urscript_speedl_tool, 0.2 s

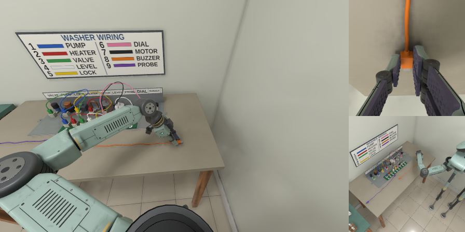R 3 530 407, 48 88 2, -3 -1 100, 17. Base. Head -5 42. Camera 554, 0 67 74, 100 0 0

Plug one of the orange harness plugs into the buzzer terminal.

speedl(in_tool([-0.031, 0.004, -0.084, 0.12, 0.24, 0.23]), a=5)
rq_move(255)
set_base([0.000, 0.000, 0.00])
set_head([0.00, 0.00])
